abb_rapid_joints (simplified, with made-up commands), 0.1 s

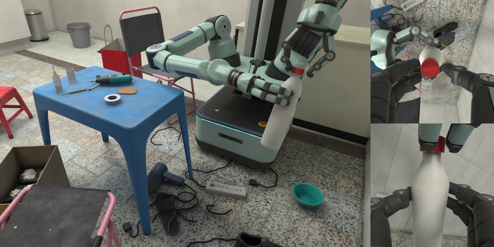R joints 24 92 74 105 36 -9 -62, 593 276 645, 24 97 0, 91 -22 36, 50, tips 0 -42 176, 15 31 177, -15 31 177. L joints -2 2 2 108 -36 60 -96, 559 284 732, 35 -8 -93, 3 100 -8, 43, tips 0 33 177, 15 -32 178, -15 -32 178. Torso joints 79. Camera 1383 370 1011, -72 -43 -54, -52 86 2
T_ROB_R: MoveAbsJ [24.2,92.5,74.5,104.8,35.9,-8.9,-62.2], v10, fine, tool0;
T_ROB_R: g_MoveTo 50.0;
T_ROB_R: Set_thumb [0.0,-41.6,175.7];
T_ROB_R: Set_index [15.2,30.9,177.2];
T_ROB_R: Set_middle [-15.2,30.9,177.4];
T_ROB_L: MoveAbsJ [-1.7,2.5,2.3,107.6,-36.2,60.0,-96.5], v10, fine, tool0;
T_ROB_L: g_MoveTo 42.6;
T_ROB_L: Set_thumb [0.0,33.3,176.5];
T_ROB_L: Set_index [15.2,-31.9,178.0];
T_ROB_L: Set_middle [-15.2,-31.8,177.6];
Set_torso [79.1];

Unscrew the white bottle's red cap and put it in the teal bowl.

T_ROB_R: g_MoveTo 35.5;
T_ROB_R: Set_thumb [0.0,-8.1,165.5];
T_ROB_R: Set_index [15.2,4.3,167.4];
T_ROB_R: Set_middle [-15.2,5.3,169.0];
T_ROB_L: MoveAbsJ [-1.7,2.5,2.3,107.6,-36.2,60.0,-96.2], v10, fine, tool0;
T_ROB_L: g_MoveTo 40.7;
T_ROB_L: Set_thumb [0.0,31.3,176.5];
T_ROB_L: Set_index [15.2,-29.9,178.0];
T_ROB_L: Set_middle [-15.2,-31.6,177.6];
